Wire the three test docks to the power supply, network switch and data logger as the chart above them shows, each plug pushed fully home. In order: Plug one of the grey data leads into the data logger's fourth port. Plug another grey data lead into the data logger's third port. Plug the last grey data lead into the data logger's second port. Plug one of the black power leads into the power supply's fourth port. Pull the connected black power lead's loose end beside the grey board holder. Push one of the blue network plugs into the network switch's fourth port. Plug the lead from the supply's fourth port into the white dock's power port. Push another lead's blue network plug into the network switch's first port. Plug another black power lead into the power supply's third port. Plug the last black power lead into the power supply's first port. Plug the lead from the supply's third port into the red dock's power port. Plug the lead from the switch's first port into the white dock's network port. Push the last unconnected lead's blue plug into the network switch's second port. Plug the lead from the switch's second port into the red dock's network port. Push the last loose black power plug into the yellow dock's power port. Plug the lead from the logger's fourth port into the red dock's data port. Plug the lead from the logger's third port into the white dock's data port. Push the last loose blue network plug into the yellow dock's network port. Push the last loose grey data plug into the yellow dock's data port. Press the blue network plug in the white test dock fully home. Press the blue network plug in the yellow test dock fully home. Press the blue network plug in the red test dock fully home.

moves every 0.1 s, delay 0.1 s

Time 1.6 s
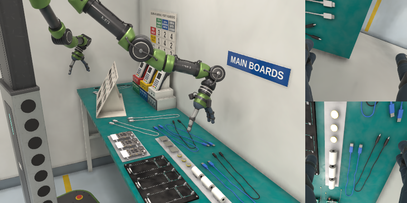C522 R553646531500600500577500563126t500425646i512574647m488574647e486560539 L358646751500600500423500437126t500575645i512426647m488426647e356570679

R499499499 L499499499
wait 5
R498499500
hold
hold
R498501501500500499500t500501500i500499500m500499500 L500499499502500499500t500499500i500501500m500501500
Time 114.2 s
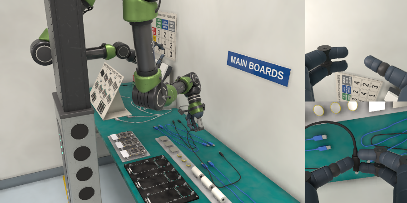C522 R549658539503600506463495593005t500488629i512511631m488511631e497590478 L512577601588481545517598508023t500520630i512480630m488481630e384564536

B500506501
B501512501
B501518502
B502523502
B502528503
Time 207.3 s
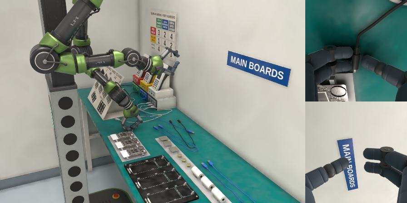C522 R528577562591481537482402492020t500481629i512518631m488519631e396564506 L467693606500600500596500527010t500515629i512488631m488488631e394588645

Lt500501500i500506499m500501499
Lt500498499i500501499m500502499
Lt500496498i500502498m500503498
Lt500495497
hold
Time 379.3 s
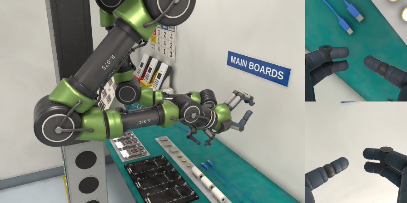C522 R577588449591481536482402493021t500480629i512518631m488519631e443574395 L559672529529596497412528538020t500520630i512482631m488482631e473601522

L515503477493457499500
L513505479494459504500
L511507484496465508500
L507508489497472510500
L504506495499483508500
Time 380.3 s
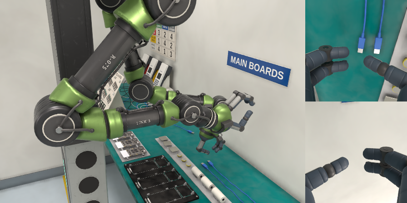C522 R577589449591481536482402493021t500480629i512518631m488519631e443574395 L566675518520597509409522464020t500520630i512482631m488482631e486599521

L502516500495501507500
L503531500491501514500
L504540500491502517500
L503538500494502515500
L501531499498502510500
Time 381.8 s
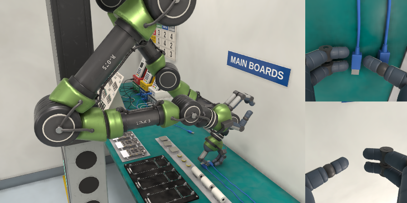C522 R577589448591481536482402493021t500480629i512518631m488519631e443574395 L567693518500600500406500465019t500518629i512482631m488482631e513586523

Lt500495500i500505500m500505500
Lt500497500i500505500m500505500
Lt500499500i500501500m500501500
Lt500498498i500501498m500501498
Lt500496497i500502498m500502498
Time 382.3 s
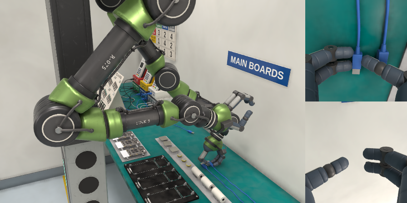C522 R577588448591481536482402493021t500480629i512518631m488519631e443574395 L567692518500600500406500465011t500516630i512487631m488488631e513586523

hold
Li500503499
L500498500t500496499
L500495500
L499490500500500499500
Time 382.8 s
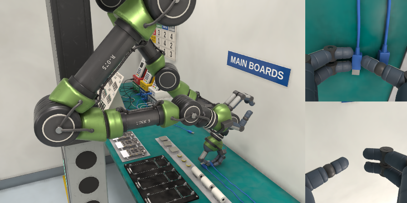C522 R577589448591481536482402493021t500480629i512518631m488519631e443574395 L567693518500600500406500465010t500515629i512487631m488488630e513586523

L498485500501500496500
L497479500503500493500
L497474499504500490500
L497473499505500489500
L497475499504500489500
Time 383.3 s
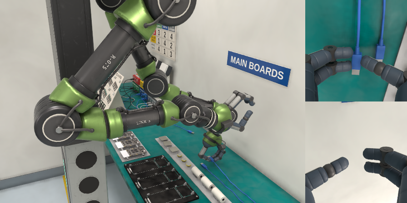C522 R577589449591481536482402493021t500480629i512518631m488519631e443574395 L567686518507600503406507466010t500514629i512487631m488488630e501593522

L498481500503500492500
L499489500502500495500
hold
hold
hold
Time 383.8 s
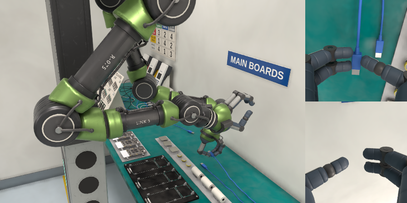C522 R577588448591481536482402493021t500480629i512518631m488519631e443574395 L567679518517598507408519466010t500514629i512487631m488488630e490597521

hold
L501480498501507491500t500496498i500504498m500504498
L502461496502515481500t500494497i500506497m500505498
L501445494504523471500m500505497
L500440493505527466500t500493496m500506497
L502435493509531470500
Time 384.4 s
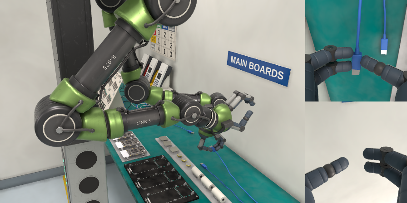C522 R577589449591481536482402493021t500480629i512518631m488519631e443574395 L568672517530595506408530475009t500514629i512488631m488488630e480600521

L506431492513536478500
L510429490520538484500
L513429489525539487500
L514430487530538489500
L514429486534537491500
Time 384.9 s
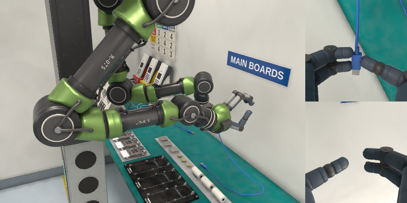C522 R577588449591481536482402493021t500480629i512518631m488519631e443574395 L571641513563578497427561532009t500514629i512488631m488488630e465602521

L514430484538534492500
L514430484540531492500
L514430484540526492500
L513429485538521491500
L511429486535516491500
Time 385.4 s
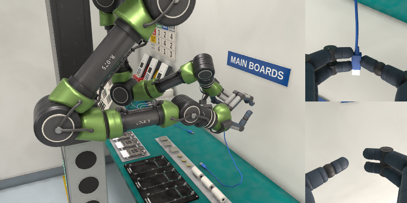C522 R577588448591481536482402493021t500480629i512518631m488519631e443574395 L578612507571570503463533587009t500514629i512488631m488488630e471601518

L508429487531511491500t500494497i500507496
L505428489526506490500
L501428490521502488500
L497428491515500487500
L495428491509499486500
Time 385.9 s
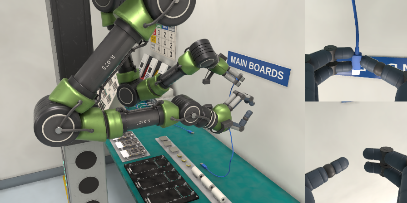C522 R577588448591481536482402493021t500480629i512518631m488519631e443574395 L581581502580556519480496598009t500514629i512488630m488488630e479600511

L492428491504498485500
L490429491500497485500
L489433491497496485500
L489438492495497485500t500495498i500505497m500504498
L490447494496499484500
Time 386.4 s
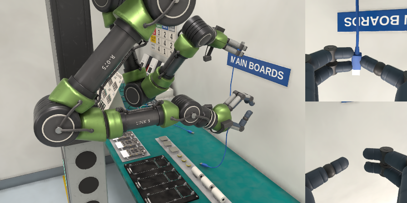C522 R577588448591481536482402493021t500480629i512518631m488519631e443574395 L579551498589537525475493597009t500514629i512488630m488488630e488596502

L491457496499502485500t500496499
L493473498501502489500m500503499
hold
Li500504498
hold
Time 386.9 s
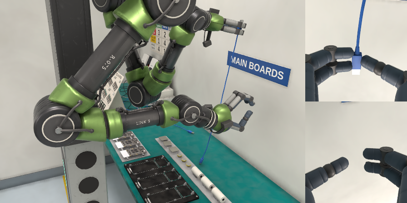C522 R577588448591481536482402493021t500480629i512518631m488519631e443574395 L576535496594522524475500597009t500515630i512488630m488488630e491594497

hold
hold
hold
hold
hold
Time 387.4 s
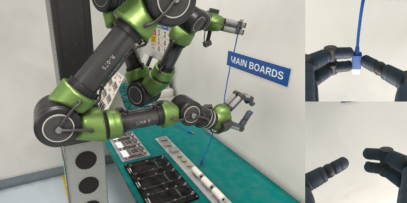C522 R577588448591481536482402493021t500480629i512518631m488519631e443574395 L576534496595521524475500597009t500515630i512488630m488488630e490594497

hold
hold
R499496501e500496501 L499495501e500496500
R499488501e500489501 L499488501e500489500
R499479500e500480500 L499478501e501480500
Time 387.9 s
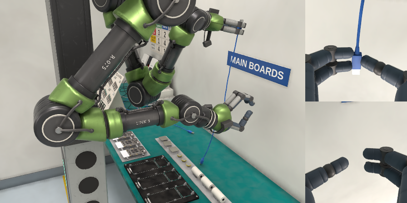C522 R577588448591481536482402493021t500480629i512518631m488519631e443574395 L576534496595521524475500597009t500515630i512488630m488488630e490594497

R499473500e500475500 L499473500e500475500
R499472501e500473500 L499472500e499473500
R499477501e500476500 L499478500e498477502
L499487501
hold
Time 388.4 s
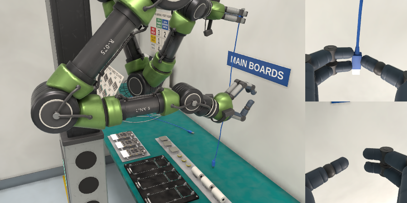C522 R577578448591481536482402493021t500480629i512518631m488519631e443564395 L576524496595521524475500597009t500515630i512488630m488488630e491584497

hold
hold
hold
Lt500495497
hold
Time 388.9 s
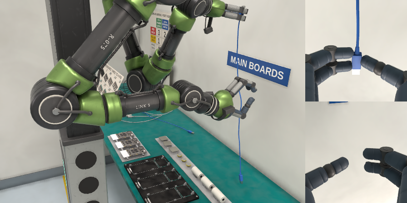C522 R577577448591481536482402493021t500480629i512518631m488519631e443563395 L576523496595521524475500597009t500515630i512488630m488488630e490583497

hold
B500502500
B500509500
B500518500
B500527500
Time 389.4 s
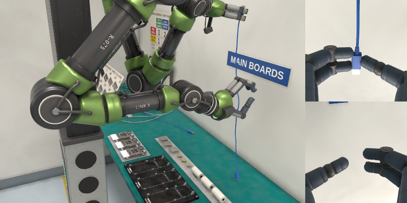C522 R577577449591481536482402493021t500480629i512518631m488519631e443563396 L576523496595521524475499597009t500514629i512488630m488488631e490583498

R497498506 B500535500
B500543499
B500551499
B499557499
B499563500
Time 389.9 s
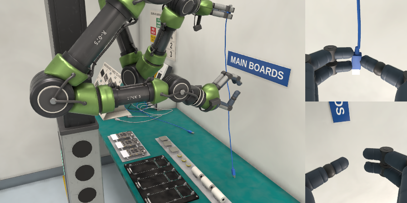C522 R570577464591481536482402493021t500480629i512518631m488519631e435563413 L569523512595521524475500597009t500514629i512488630m488488631e482583516

B499567500
B500571499
B500573499
B500574499
B500574500
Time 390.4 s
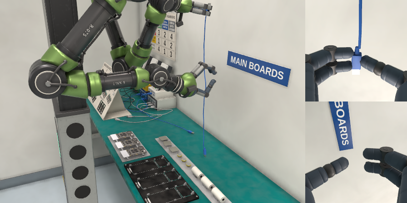C522 R555577498592481535482402493021t500480629i512518631m488519631e421563445 L554523546595521524476500597009t500514629i512488630m488488631e469583547

B500573499
B499571499
B499568499
B499563500
B500558500
